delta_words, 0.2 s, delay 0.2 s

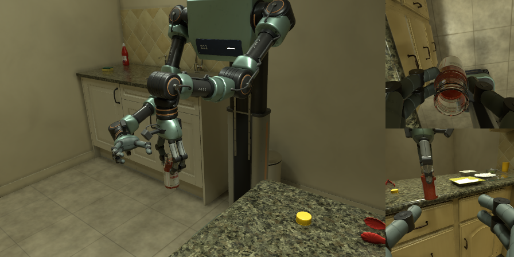R -212 449 969, 41 0 -91, -91 0 -41, 74, tips 0 -47 145, 12 45 147, -12 45 147. L -84 427 835, 0 100 -1, -62 0 78, 34, tips 0 29 145, 12 -22 147, -12 -22 147. Camera 548, -2 35 93, 100 5 0

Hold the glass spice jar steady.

R right 0 open 1t500500500i500501500m500501500 L left 78 up 1 away 53 cw 11 close 14t500485496i500511497m500512497
